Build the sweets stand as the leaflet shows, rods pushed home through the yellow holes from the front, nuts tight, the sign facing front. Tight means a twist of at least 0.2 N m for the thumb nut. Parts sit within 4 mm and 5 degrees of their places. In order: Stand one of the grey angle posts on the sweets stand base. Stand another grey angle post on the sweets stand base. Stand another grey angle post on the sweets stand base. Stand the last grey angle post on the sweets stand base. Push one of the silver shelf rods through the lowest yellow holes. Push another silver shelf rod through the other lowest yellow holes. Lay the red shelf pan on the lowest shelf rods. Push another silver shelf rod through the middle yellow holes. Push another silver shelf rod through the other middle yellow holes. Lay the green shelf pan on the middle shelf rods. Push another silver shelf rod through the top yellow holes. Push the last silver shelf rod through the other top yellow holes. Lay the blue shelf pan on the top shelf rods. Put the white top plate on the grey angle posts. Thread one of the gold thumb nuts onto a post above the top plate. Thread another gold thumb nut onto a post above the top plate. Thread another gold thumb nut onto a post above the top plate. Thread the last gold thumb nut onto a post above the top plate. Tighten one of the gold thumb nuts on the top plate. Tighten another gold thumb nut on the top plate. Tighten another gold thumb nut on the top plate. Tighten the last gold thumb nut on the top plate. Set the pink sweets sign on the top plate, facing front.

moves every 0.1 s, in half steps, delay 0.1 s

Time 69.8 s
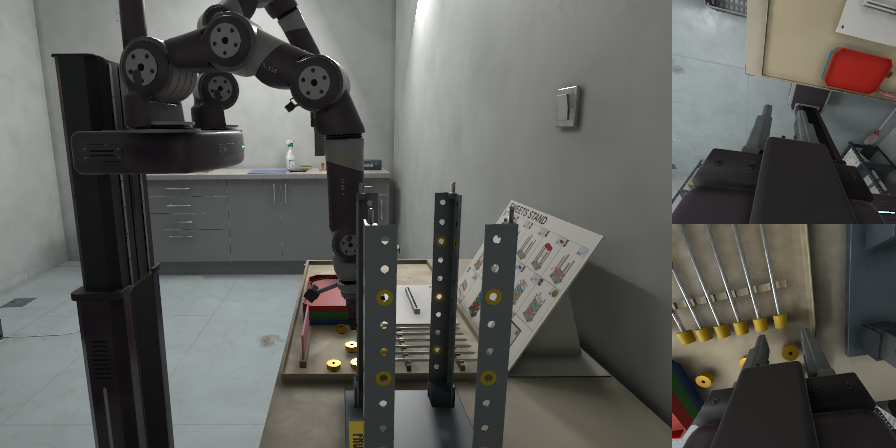C511 R514605445517599500500500400047e493479448 L487516592500600500500500400034e449403573

R523498501
R520498501500500497487
R512502502500500487500
R503506500501500477490
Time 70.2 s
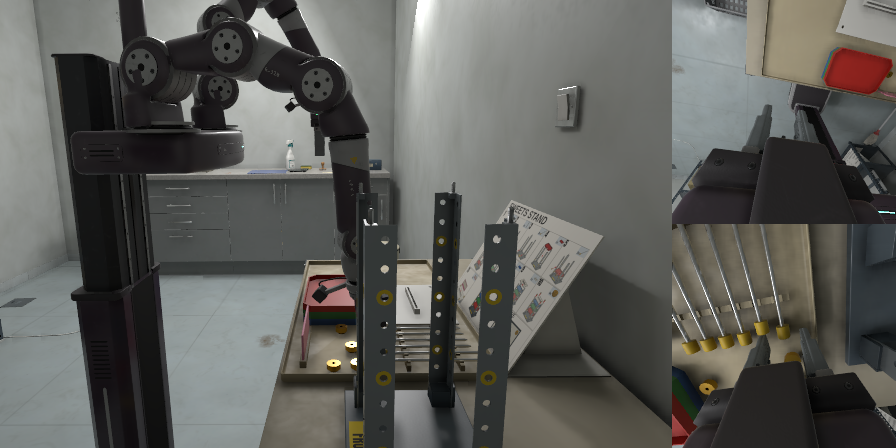C511 R518605445518598500500500400034e493480448 L487516592500600500500500400034e449403573

R498506499500498472500
R498504499499500473500
R500500497498500483500
hold
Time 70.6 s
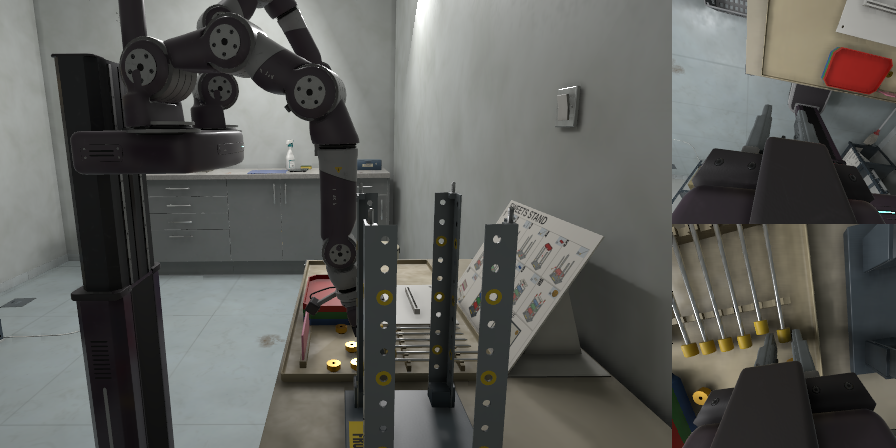C511 R519607445536593500500500400024e490483447 L487516592500600500500500400034e449403573

hold
R499498502501500498476
hold
R497498500500500500500
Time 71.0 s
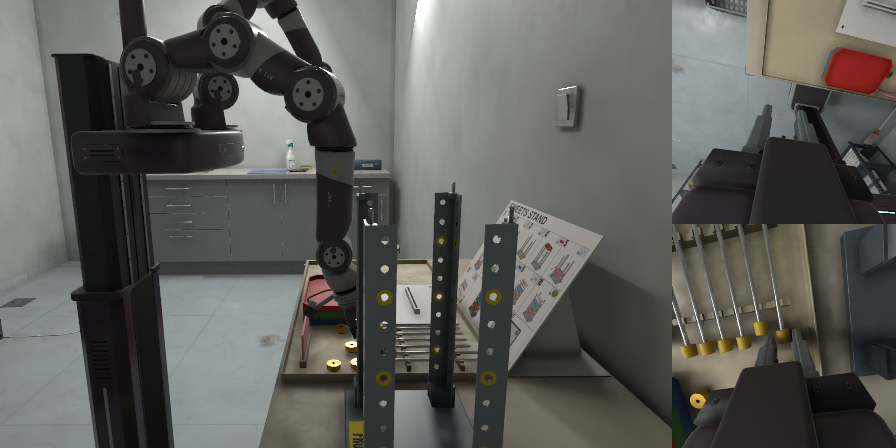C511 R519606445537593500500500400017e490484447 L487516592500600500500500400034e449403573

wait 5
R500500500
hold
hold
R493474499
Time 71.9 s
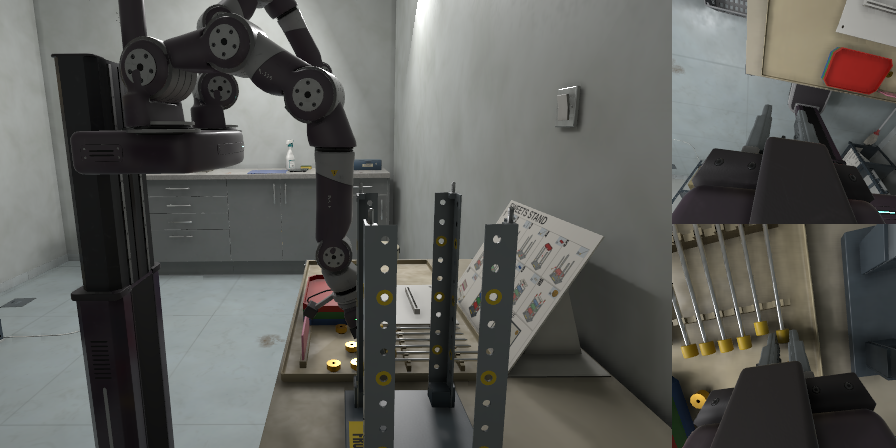C511 R519607445537593500500500400017e490484447 L487516592500600500500500400034e449403573

R487446500
R473420498
R455410494
R426424483
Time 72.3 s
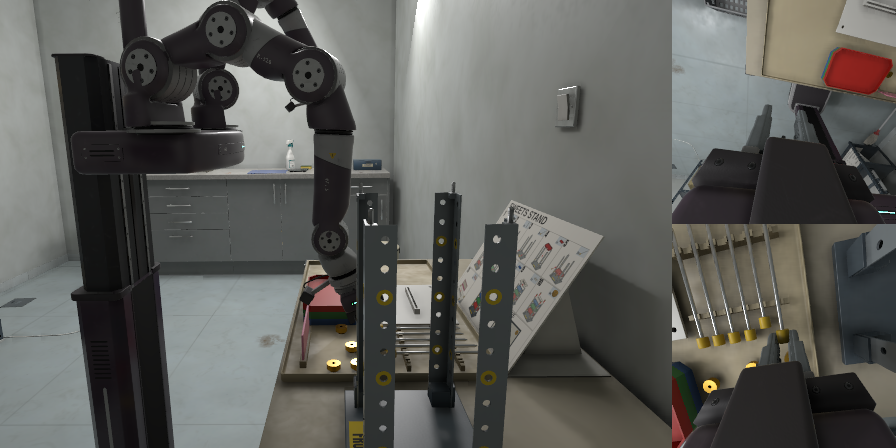C511 R515594445537593500500500400017e489469445 L487516592499600500500500400034e449403573

R398448470
R381468461
R375480456
R371486455
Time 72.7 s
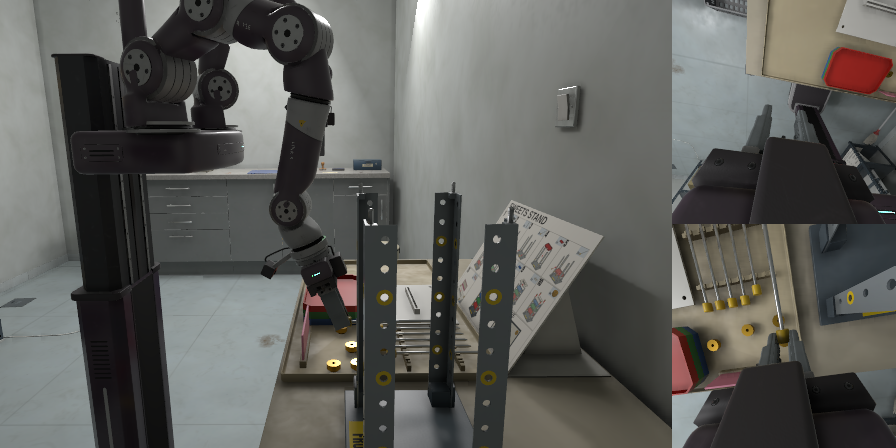C511 R494584439537593500500500400017e480461432 L487516592500600500500500400034e449403573

R368486458
R368484458
R372484453
R391486438
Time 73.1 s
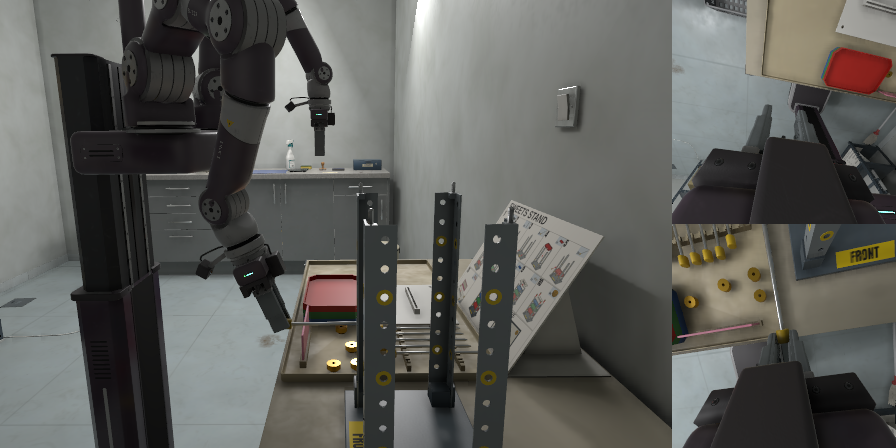C511 R468580430538593501500501400017e456462408 L487516592499600500500500400034e449403573

R414488416
R452492392497500503500
R484496375
R502498369
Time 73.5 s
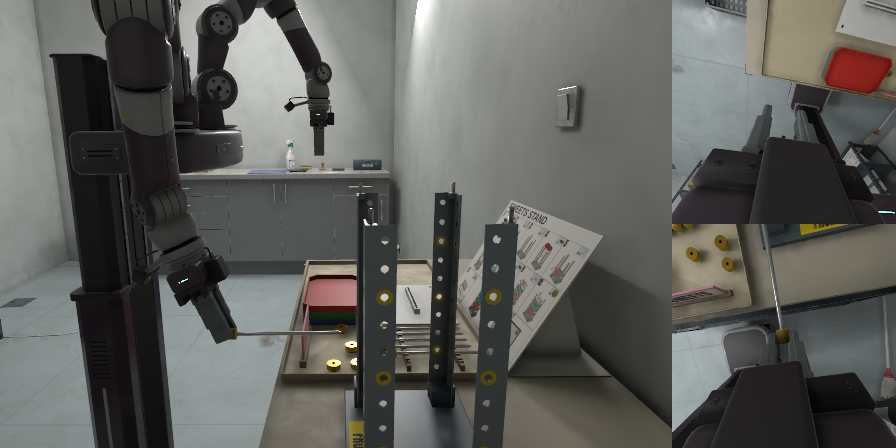C511 R454579411538593500501500400017e435457396 L487515592500600500500500400034e449404573

R506498367
R505498366
R502498369
R501496386
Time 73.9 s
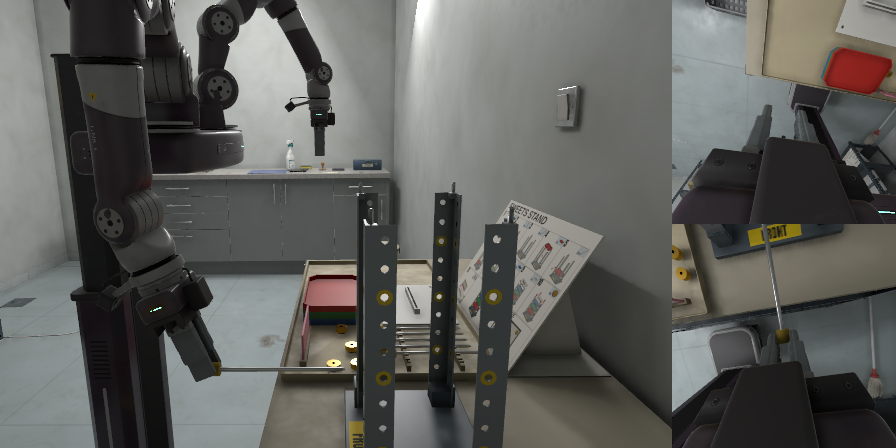C511 R455579383537593501501500400017e432456388 L487516592500600500500500400034e449404573

R503496409
R502496447
hold
hold
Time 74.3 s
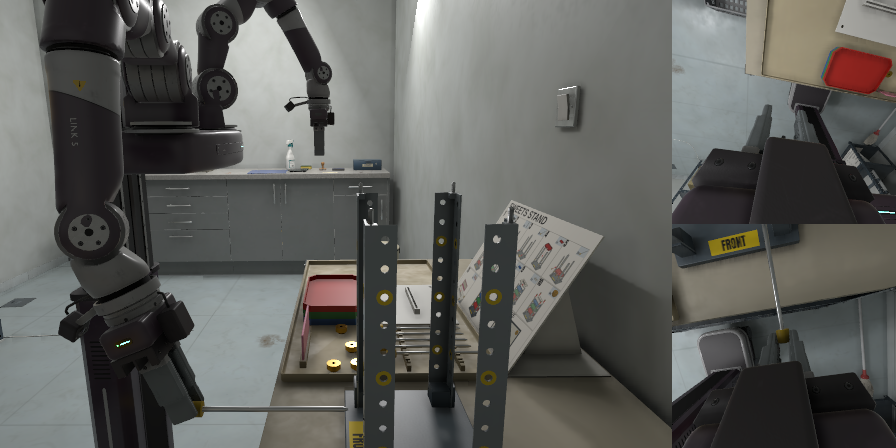C511 R455579367537593500501500400017e431458386 L487516592500600500500500400034e449404573

hold
hold
R499498502
R500500500
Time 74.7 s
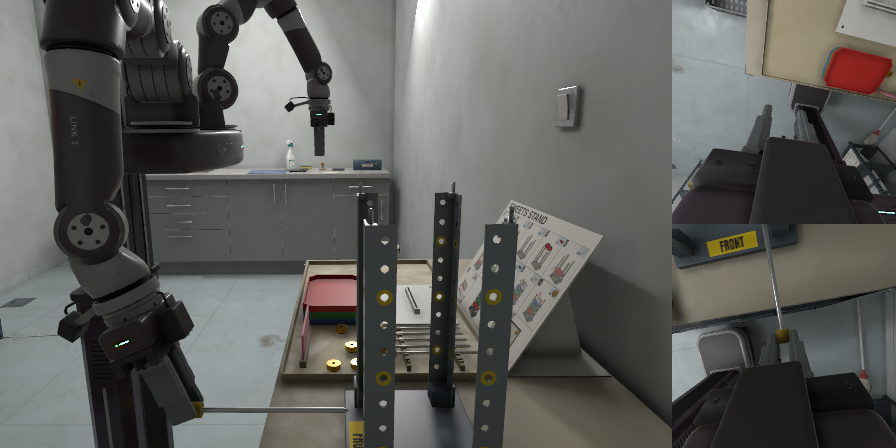C511 R455579367537593500500500400017e431458386 L487516592500600500500500400034e449404573

R502516491
R506532484
R510534482
R512524486
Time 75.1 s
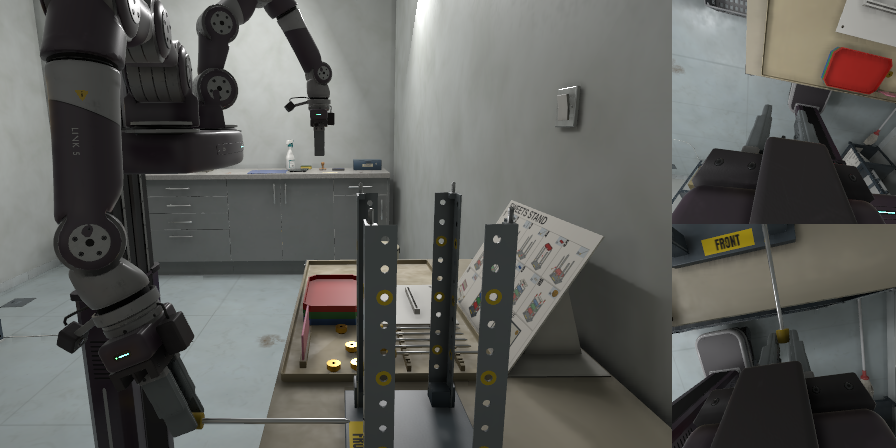C511 R456584365537593501501500400017e432464385 L487516592500600500500500400034e449404573

R514510493
R517500498
R519498503
R517498501
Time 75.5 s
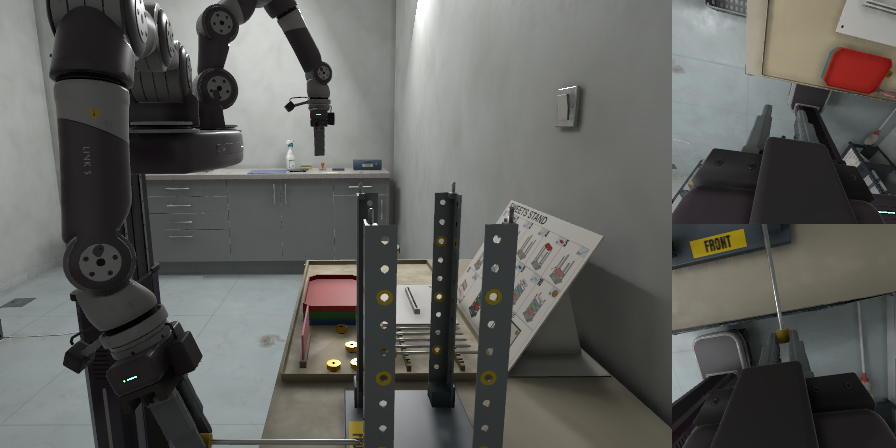C511 R460586363537593500500500400017e435466385 L487516592500600500500500400034e449404573

R510498501
hold
hold
hold
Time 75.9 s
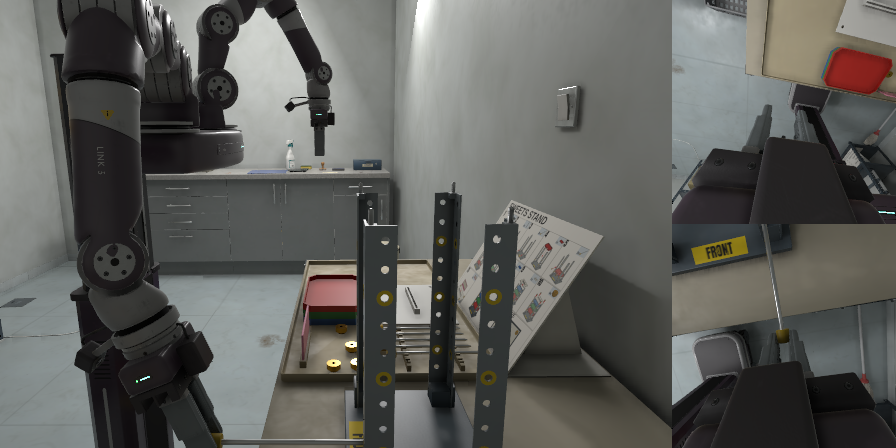C511 R462586363537593500501500400017e435467385 L487516592500600500500500400034e449404573

hold
hold
R499496504
hold
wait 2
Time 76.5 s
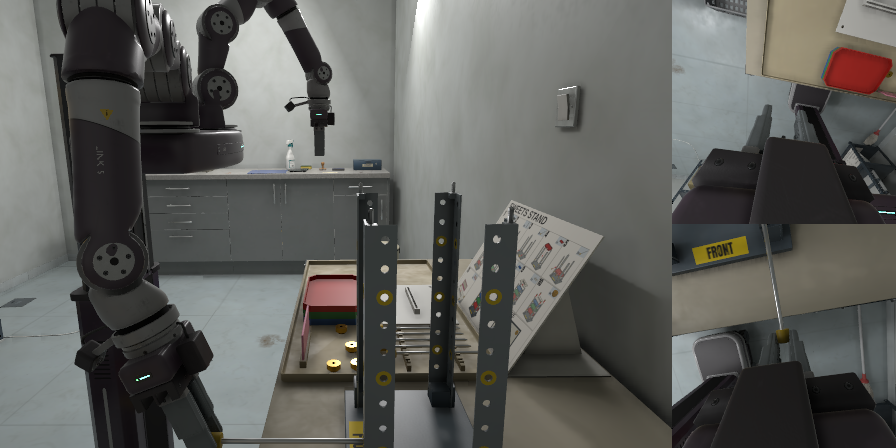C511 R462586363537593500500500400017e436466385 L487516592500600500500500400034e449404573

R530498502
R561498502
R582498501
R590498502
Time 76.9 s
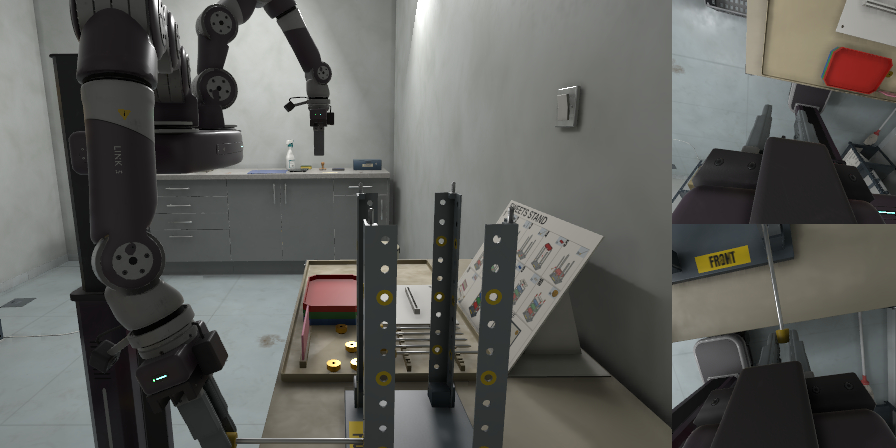C511 R470586363536593500500500400017e443468387 L487516592500600500500500400034e449403573

R592498502
R588498503
R574496502
R558496502
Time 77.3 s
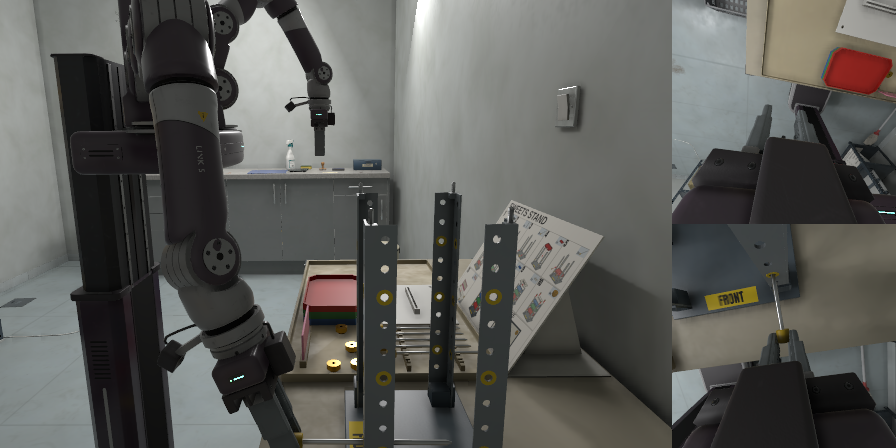C511 R489587363536593500501500400017e455471392 L487516592500600500500500400034e449403573

R538496501
R524496499
R517496501
R514498502
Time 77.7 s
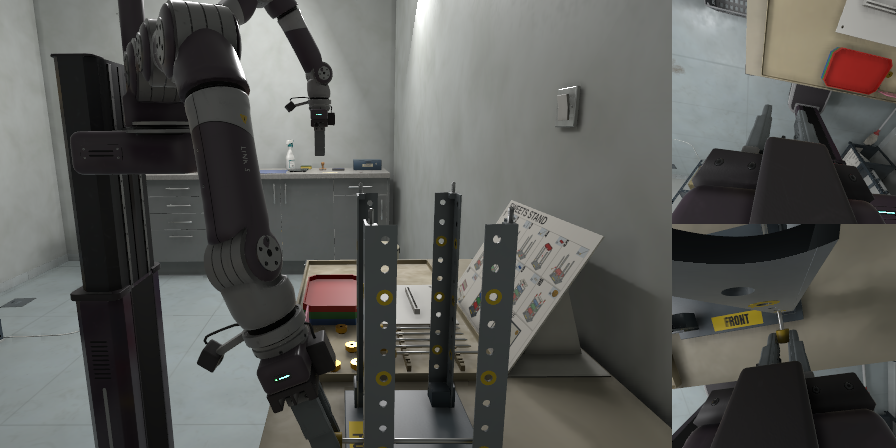C511 R496587363536593500500500400017e459472394 L487516592500600500500500400034e449403573

R509498502
hold
hold
hold
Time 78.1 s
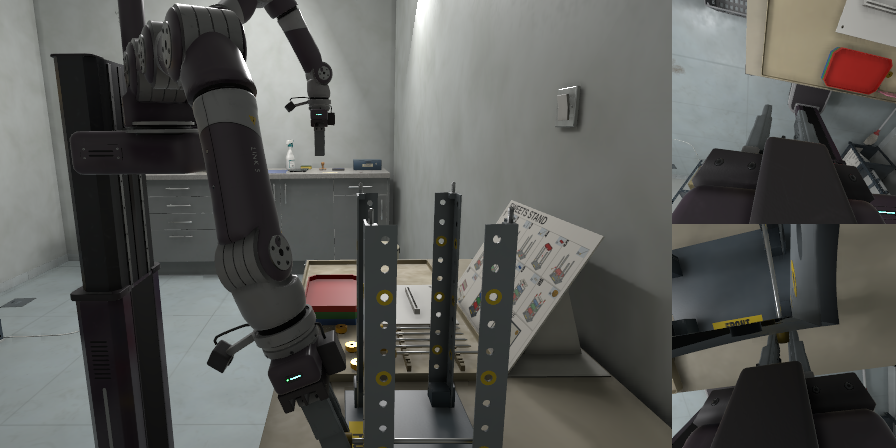C511 R498587363536593500500500400017e459473394 L487516592500600500500500400034e449404573

hold
hold
hold
R497496500
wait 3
R506498502
R514498502
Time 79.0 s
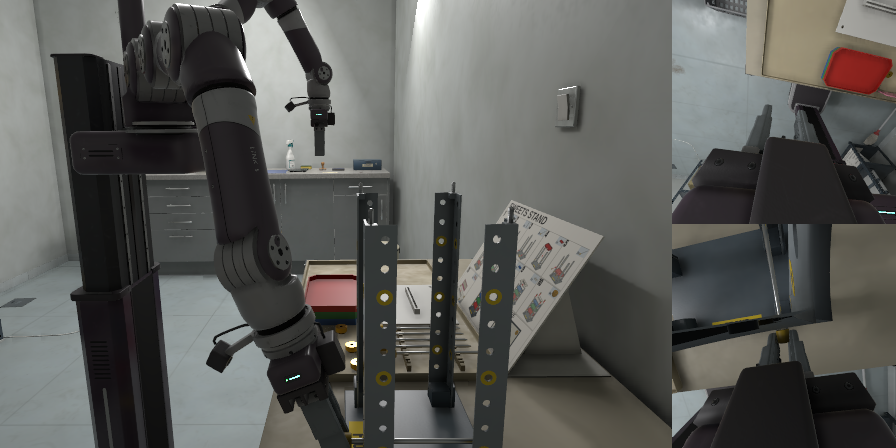C511 R499587363536593500501500400017e459473394 L487516592500600500500500400034e449404573

R519498503
R519496503
hold
hold
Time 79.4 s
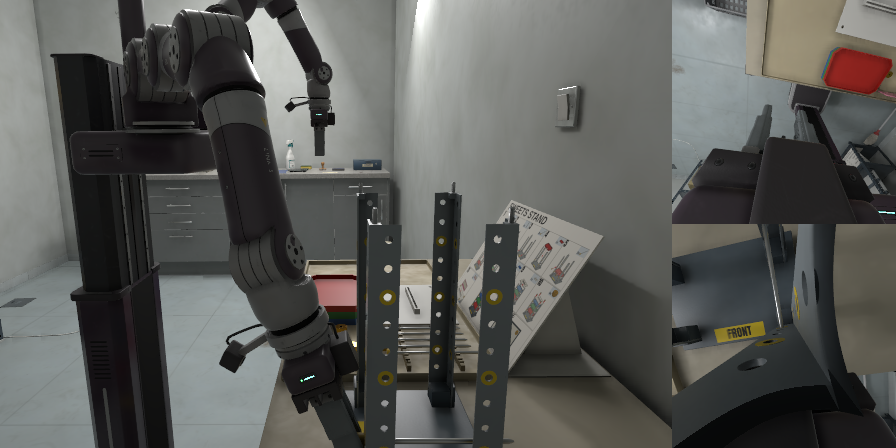C511 R502587363536593500500500400017e461474395 L487516592500600500500500400034e449404573

hold
R499498502
R497498500500500497515
hold
hold
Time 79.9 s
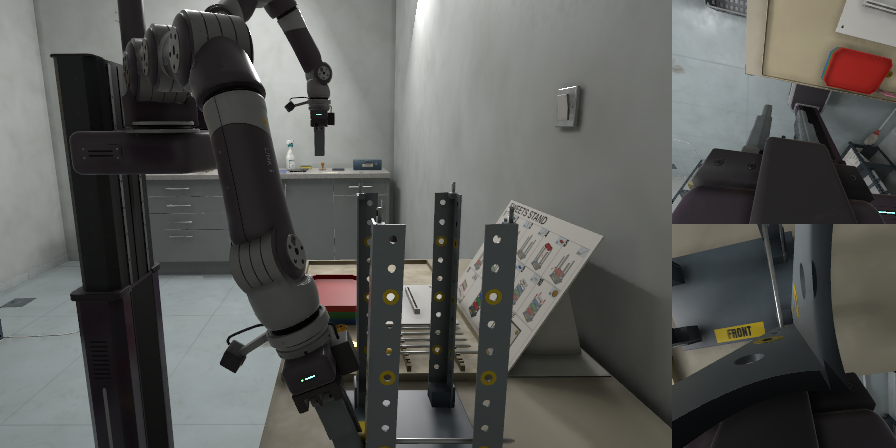C511 R502587363537593500500500400031e461474395 L487516592500600500500500400034e449404573

hold
R493496502
R477488502
R456480503500500500516
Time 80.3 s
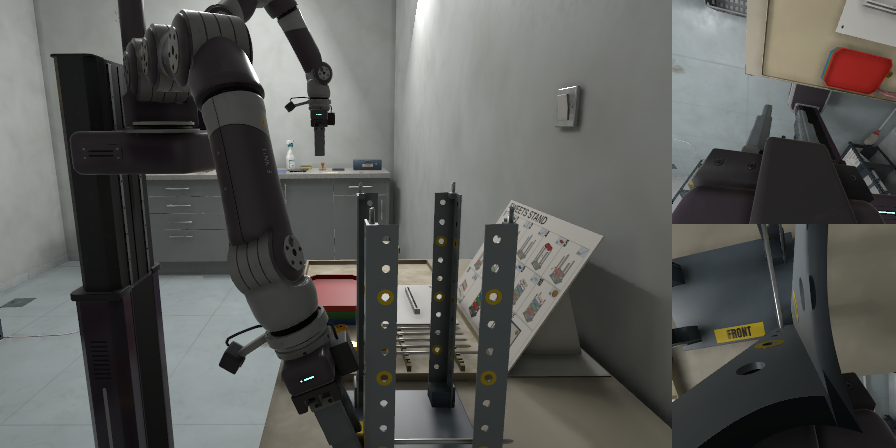C511 R501587363537593500500500400032e460473394 L487516592500600500500500400034e449404573

R434472513500500503500
R426470532
R444480570501500506500
R469492609501500508500
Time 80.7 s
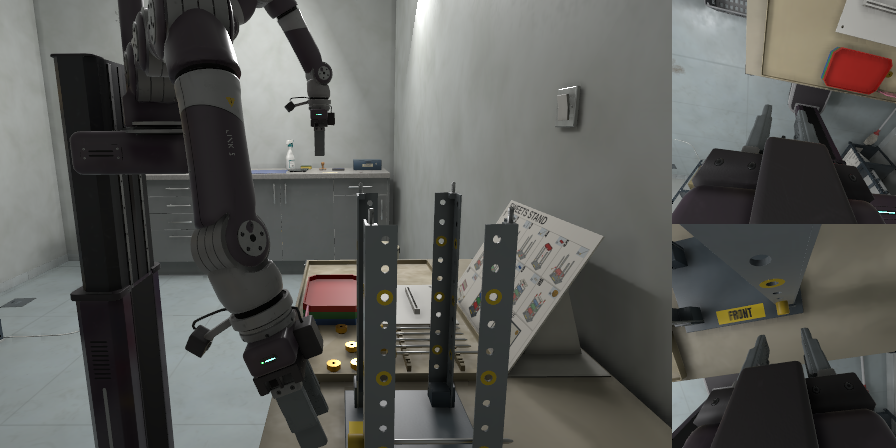C511 R489581367536593500500500400048e456462393 L487516592500600500500500400034e449404573

R484500632501500511500
R490502637503500513500
R491504639503500513500
R491504639503500513500e548490577
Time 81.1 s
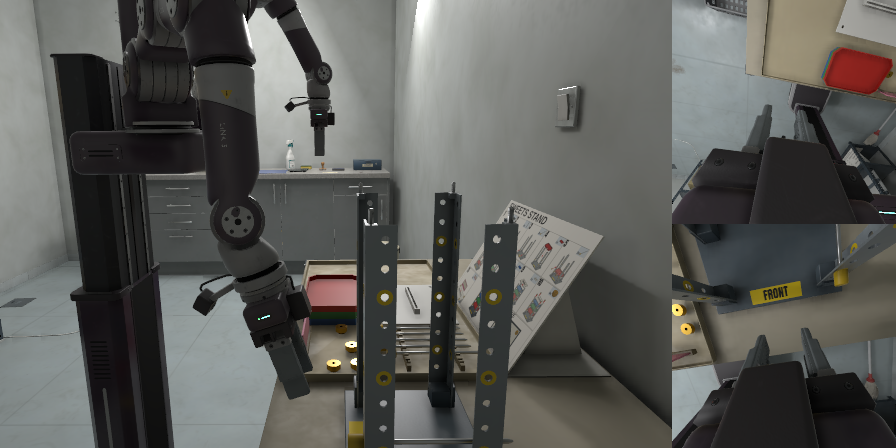C511 R486581393529596500499500400048e464457405 L487516592499600500500500400034e449404573

R491504639501498511500e553494580
R493504637502498510500e556498589
R500506635502500510500e559502598
R508508634502500510500e563506609
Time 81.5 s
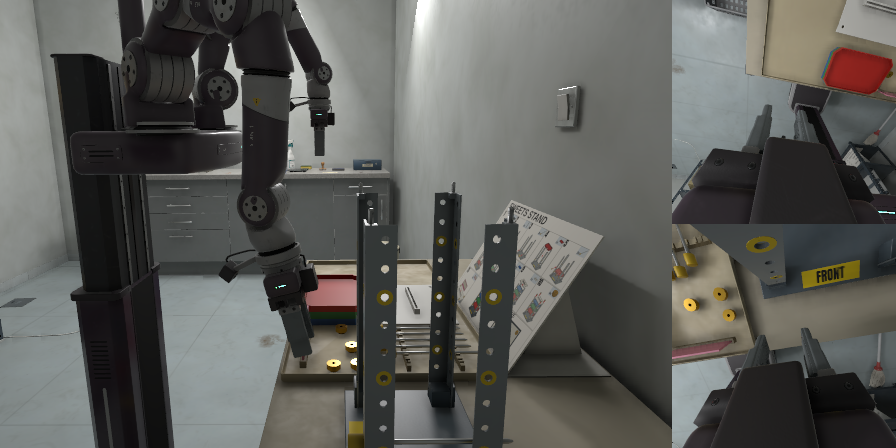C511 R485582421521598500500500400048e475456424 L487516592500600500500500400034e449404573

R527512630e559512620
R545516624503498503500
R560520615
R570520610503500500500
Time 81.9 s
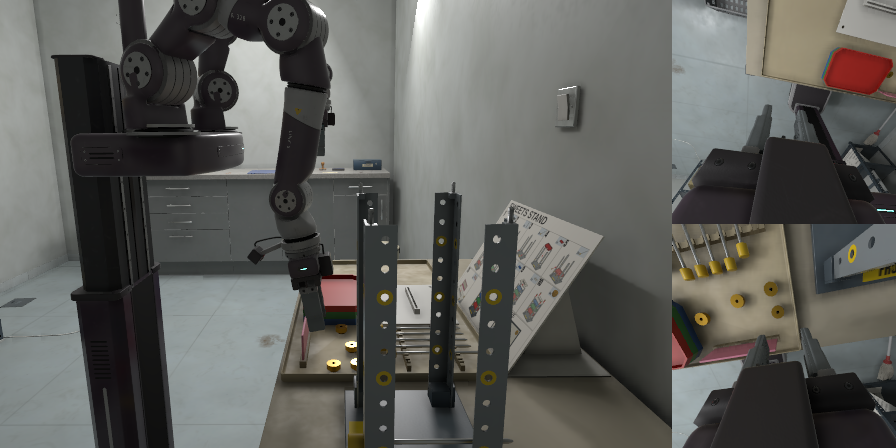C511 R493585446517599500500500400048e486459449 L487516592500600500500500400034e449404573

R575522607
R573520603
R560518587
R547512568
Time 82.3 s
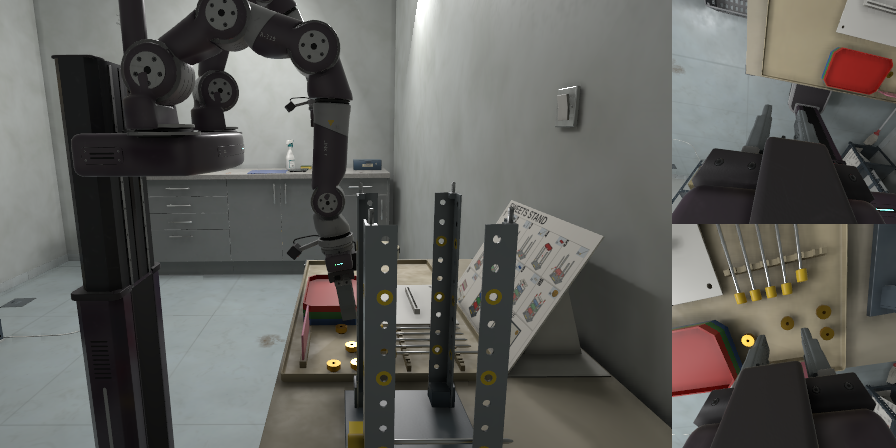C511 R508590467516599500499500400048e491464469 L487516592500600500500500400034e449404573

R526506537
R510502513
hold
hold
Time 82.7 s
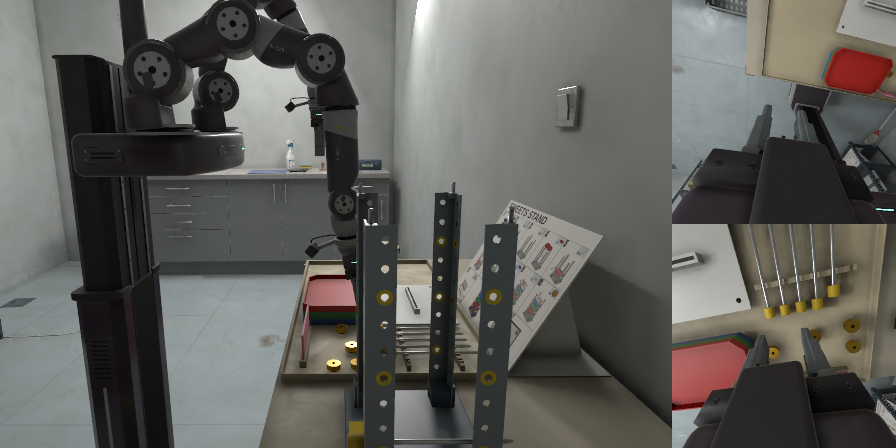C511 R513592474517599500499500400048e491466473 L487516592500600500500500400034e449404573

hold
hold
hold
hold
R500498497
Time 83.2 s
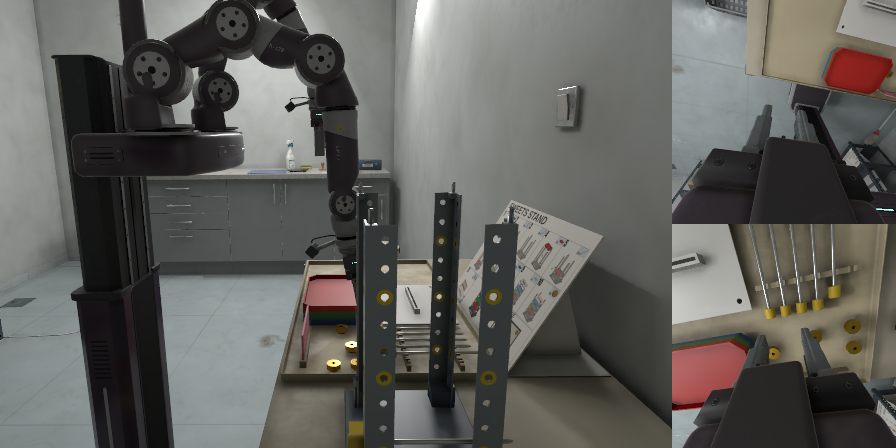C511 R513592474517599500500500400048e491466473 L487516592500600500500500400034e449404573

hold
R498500496
hold
hold
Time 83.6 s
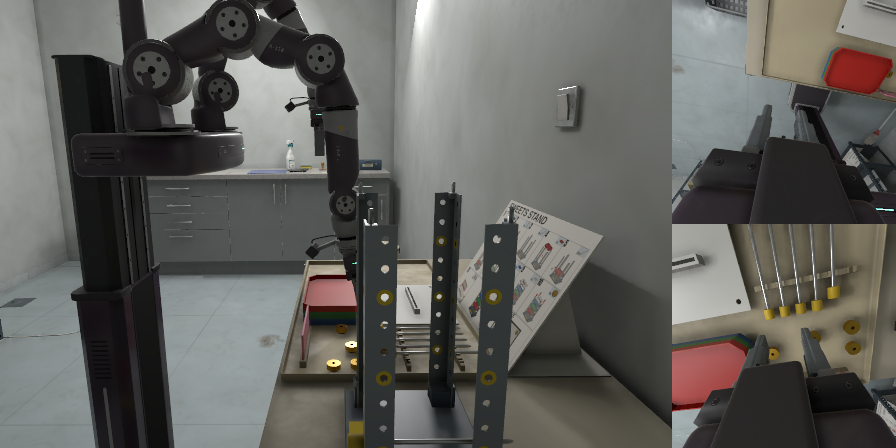C511 R513592474517599500500500400048e491466472 L487516592500600500500500400034e449404573

R501536496
R505570491
R502566491
R501538496
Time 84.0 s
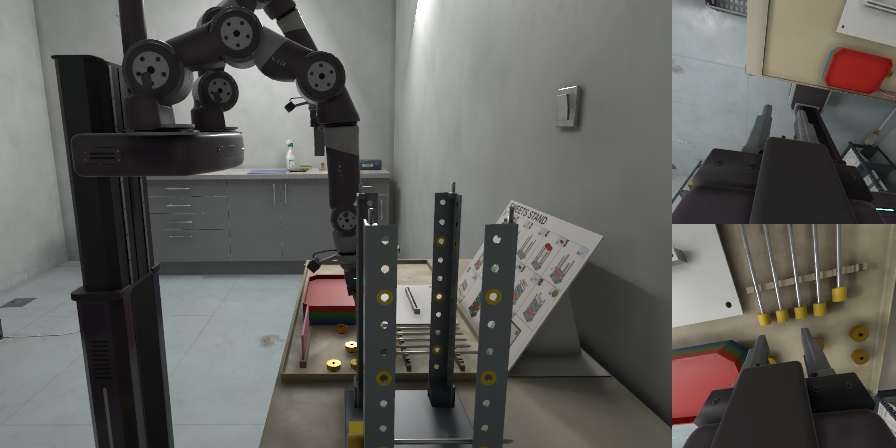C511 R514602473516599500500500400048e492477471 L487516592500600500500500400034e449404573

R498518499
R500508500
R508502499
R518498500
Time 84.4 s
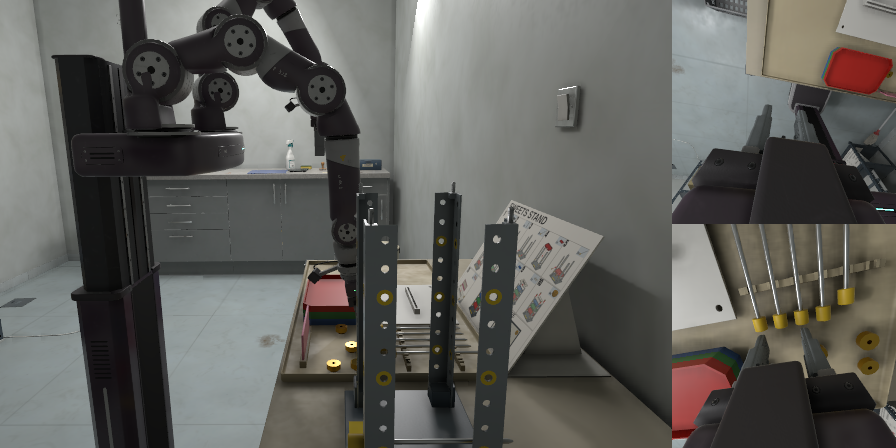C511 R515605472517599500500500400048e492480471 L487516592500600500500500400034e449404573

R521498499
R521498499501500498486
R513502497500500487500
R504504498499500476491
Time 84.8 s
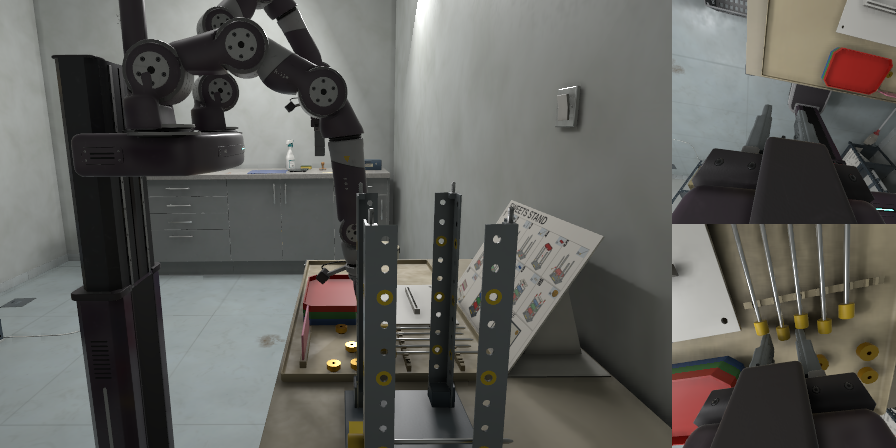C511 R519606472520598501500501400033e492481471 L487516592500600500500500400034e449404573

R497504500499500470500
R497502500499500473500
R498502499500500484500
R498500499
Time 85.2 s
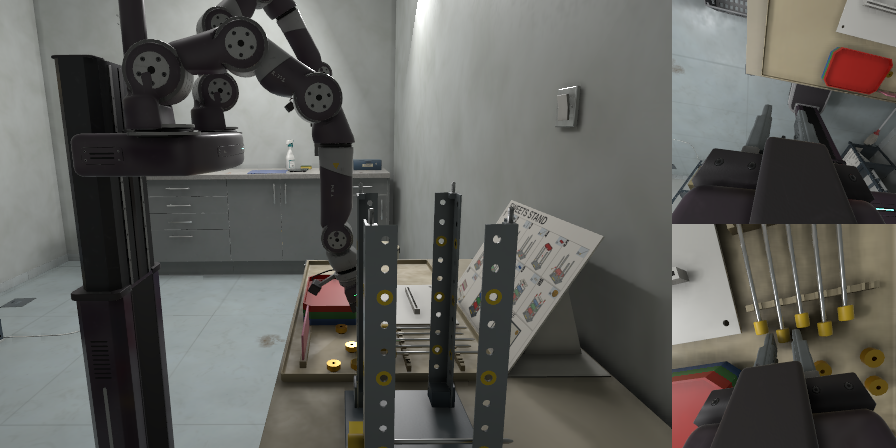C511 R519606472536593500500500400024e490483472 L487516592500600500500500400034e449404573

hold
R498498499500500500476
hold
hold
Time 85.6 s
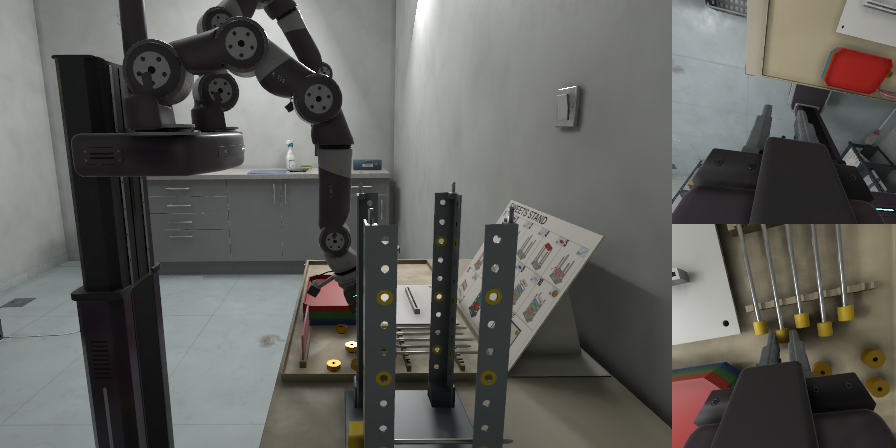C511 R519606472536593500500500400017e490483472 L487516592500600500500500400034e449404573

hold
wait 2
R493476499
R487450500
R478426498
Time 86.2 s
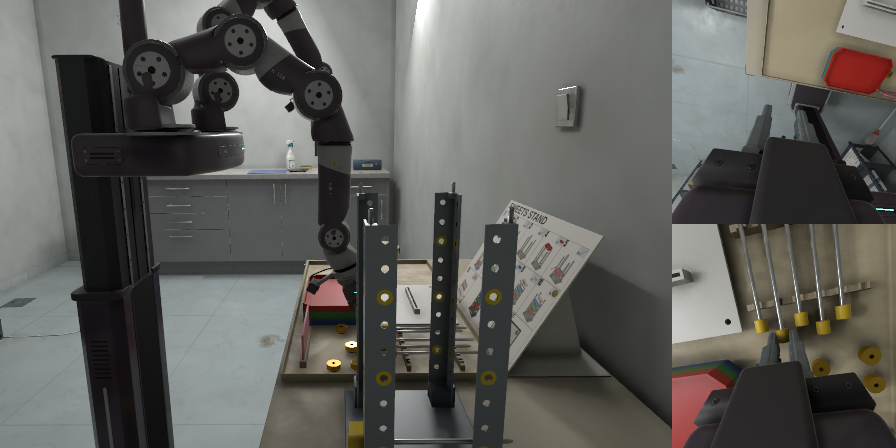C511 R518602472537593500500500400017e490478472 L487516592499600500500500400034e449404573

R466416490
R443424471
R422444450
R409466434
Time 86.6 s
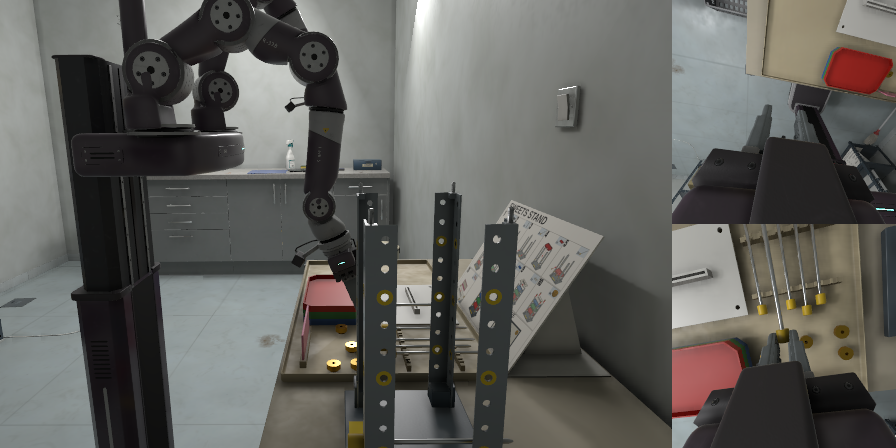C511 R507586467537593500500500400017e488463467 L487516592499600500500500400034e449404573

R402482424
R399488421498500499500
R398490423
R397490424
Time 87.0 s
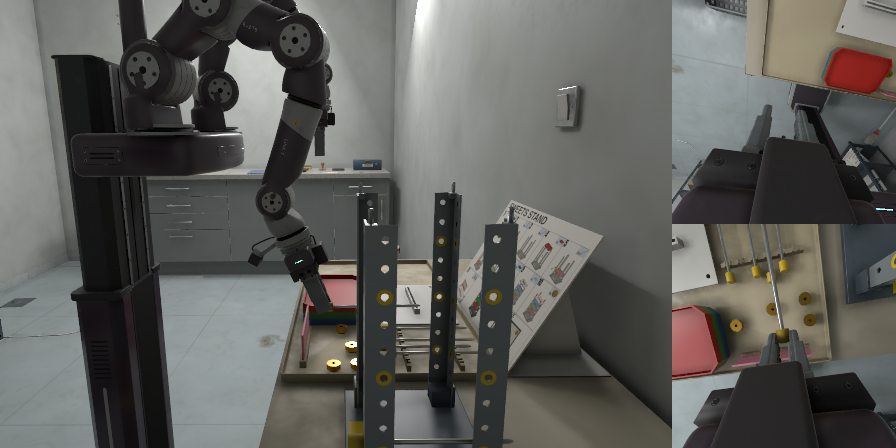C511 R487583452537593501500501400017e482462448 L487516592500600500500500400034e449404573

R398488423
R395488423499502502500
R395488423497502503500
R400488420
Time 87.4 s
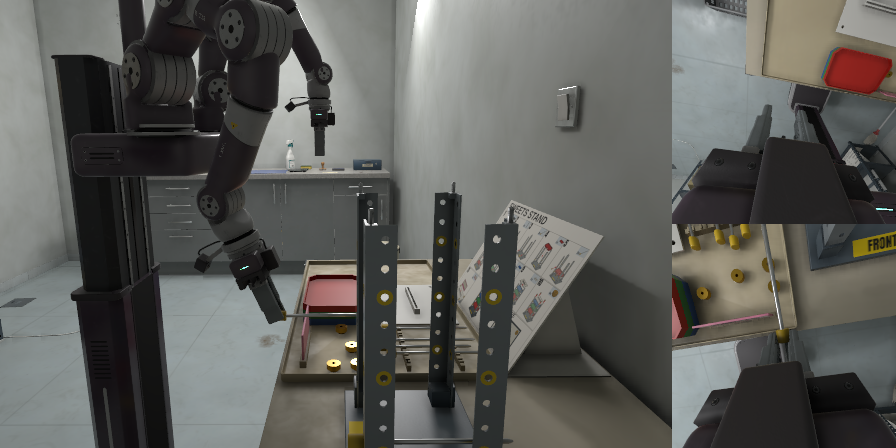C511 R466580437537593500500500400017e462463417 L487516592499600500500500400034e449404573

R412490419
R445492423
R481496432
R499498457
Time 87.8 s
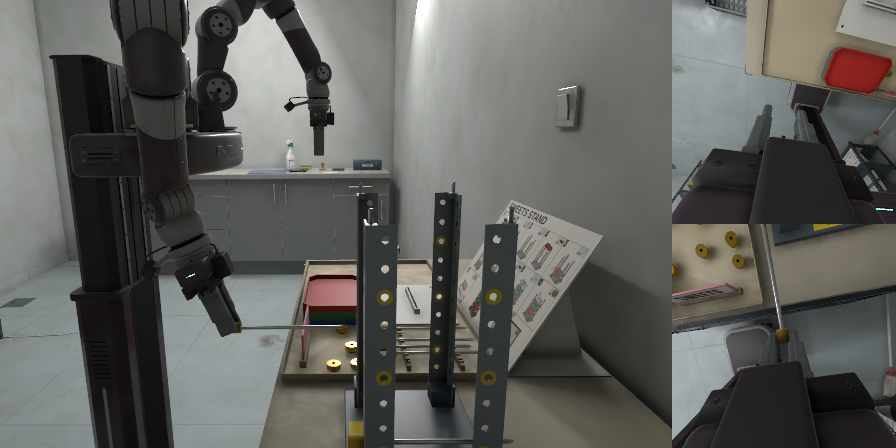C511 R454579421537593500500500400017e440459402 L487515592500600500500500400034e449404573

R503498484
hold
hold
hold
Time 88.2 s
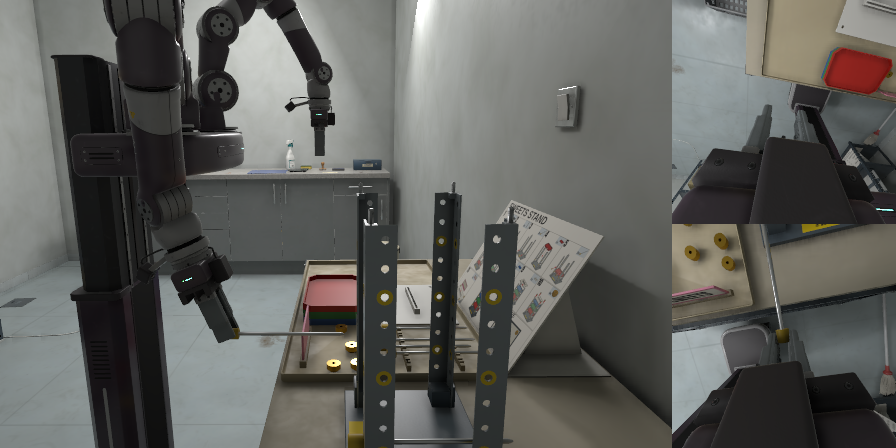C511 R455579419537593500500500400017e439458402 L487516592500600500500500400034e449404573

hold
hold
R500498503
hold
